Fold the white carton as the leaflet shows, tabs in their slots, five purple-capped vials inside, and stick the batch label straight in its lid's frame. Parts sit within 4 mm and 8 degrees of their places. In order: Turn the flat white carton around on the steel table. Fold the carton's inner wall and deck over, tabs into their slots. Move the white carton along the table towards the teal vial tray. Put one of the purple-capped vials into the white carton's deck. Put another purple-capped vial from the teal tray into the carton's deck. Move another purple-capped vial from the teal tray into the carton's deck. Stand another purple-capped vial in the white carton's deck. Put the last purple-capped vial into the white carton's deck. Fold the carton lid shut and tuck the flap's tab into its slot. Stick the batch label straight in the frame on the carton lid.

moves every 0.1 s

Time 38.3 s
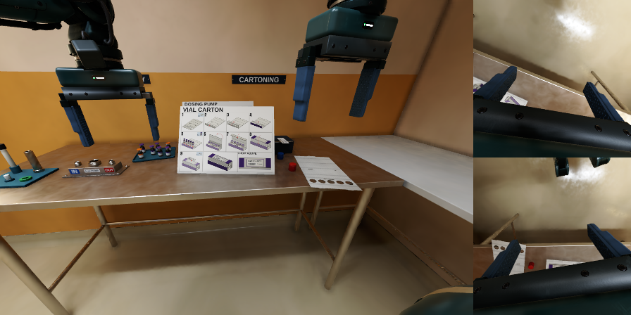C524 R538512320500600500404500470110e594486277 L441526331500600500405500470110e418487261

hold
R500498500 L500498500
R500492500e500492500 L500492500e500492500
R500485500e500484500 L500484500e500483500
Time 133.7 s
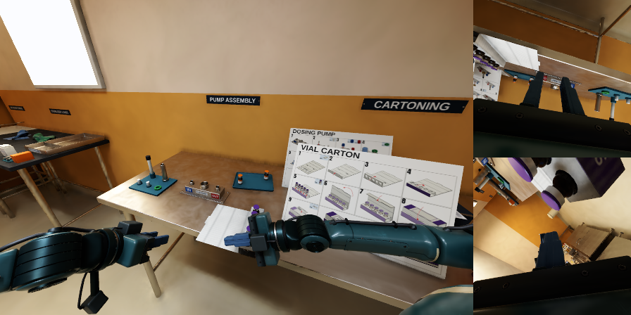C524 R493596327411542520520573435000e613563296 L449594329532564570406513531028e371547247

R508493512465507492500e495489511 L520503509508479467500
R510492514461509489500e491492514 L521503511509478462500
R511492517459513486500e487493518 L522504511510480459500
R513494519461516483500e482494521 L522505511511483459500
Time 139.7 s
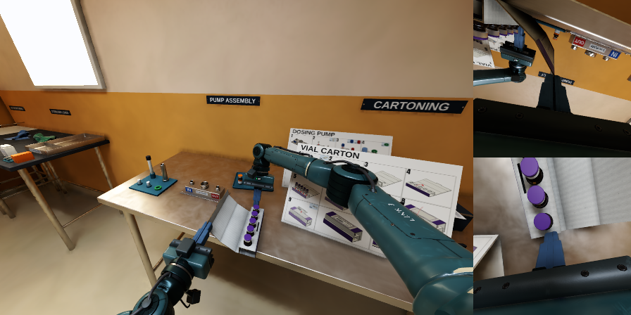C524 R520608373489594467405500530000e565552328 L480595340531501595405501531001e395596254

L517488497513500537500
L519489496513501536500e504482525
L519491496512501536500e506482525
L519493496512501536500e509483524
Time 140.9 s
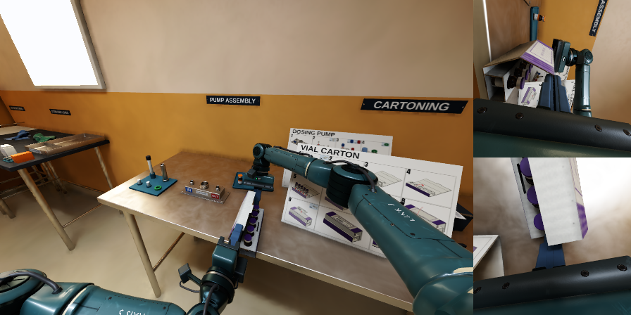C524 R520608373489594467405500530000e565552328 L502590333531500595512401496001e411574283

L515507496511501536500e520482516
L515509496511501537500e522482515
L513510496511501536500e522482513
L512511496512501536500e523483512
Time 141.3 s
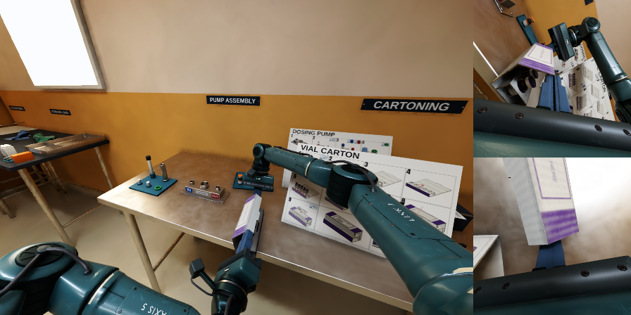C524 R520608373489594467405500530000e565552328 L508594331531500595561424480001e421567289

L510511497511501535500e523484510
L508511497510500532500e521486508
L506510498509500529500e520485507
L503508499508500524500e516489505
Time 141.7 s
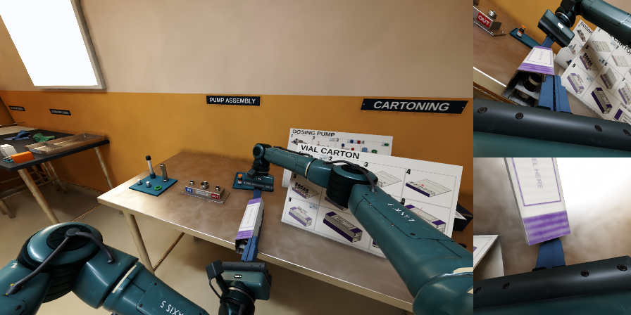C524 R520608373489594467405500530000e565551328 L512598330532500595588463471001e431560293

L501507499507500519500e507497502
L500505500505500513500e500505499
L500503500503500507500e498508498
L499501500502500503500
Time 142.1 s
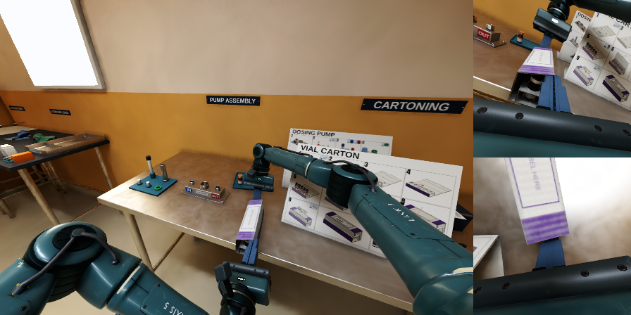C524 R520608373489594467405500530000e565551328 L512600330532501595593481469001e432560293

hold
hold
hold
L499501500501500501500
L499501500502500503500
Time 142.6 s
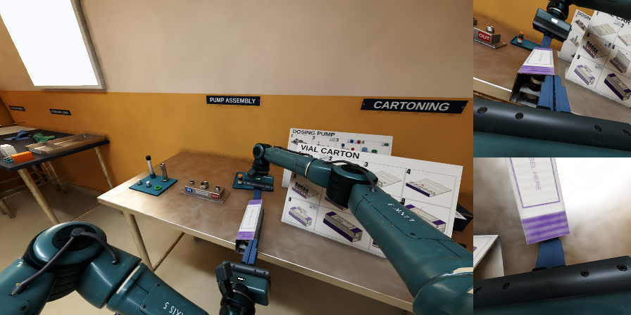C524 R520608373489594467405500530000e565552328 L512600330531501595594484469001e432560294

L499501500503500506500
L499501501503500508500e499503499
L499502501503500507500
L498503501503500506500e497507498
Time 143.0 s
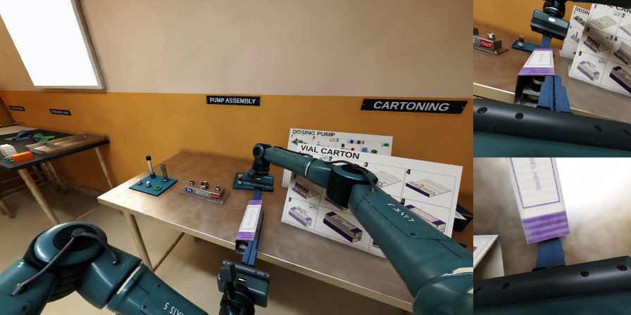C524 R520609373489594467405500530000e565552328 L512601330531501595595496469001e432560294

L499503501503501505500
L499503501
L500502501501500501500
L500501500501500500500
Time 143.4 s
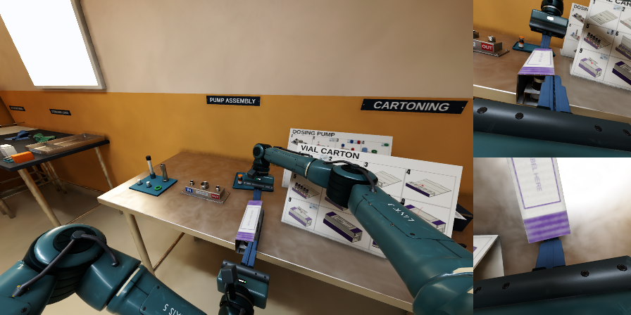C524 R520609373489594467405500530000e565552328 L511602330531501595595500469001e432561293

L500501500
hold
hold
L500502501
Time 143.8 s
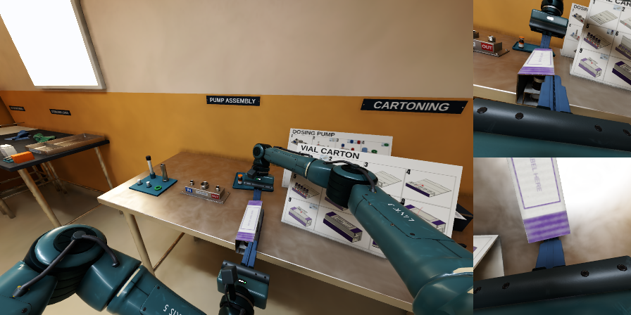C524 R520609373489594467405500530000e565552328 L511602330531501595595500469001e432562293

L499503501
L499504501
L500505501
L500506500
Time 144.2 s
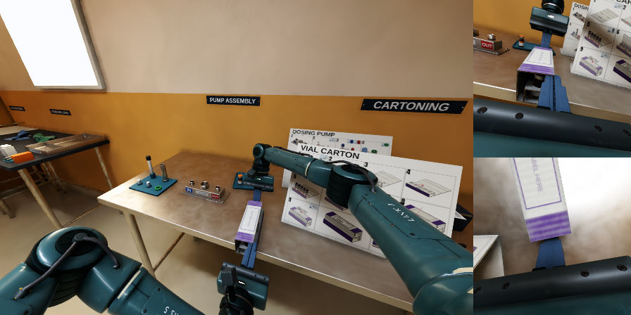C524 R520609373489594467405500530000e565552328 L511603330531501595595500469001e432563293

L500506501
hold
hold
L500501500
L500500500500500500512
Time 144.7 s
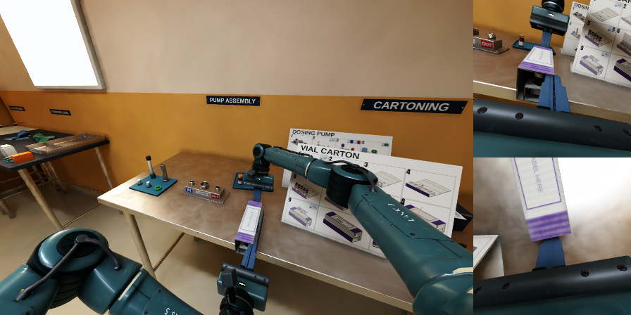C524 R520609373489594467405500530000e565552328 L511604330531500595595500469001e432563293

hold
hold
hold
hold
L499501499
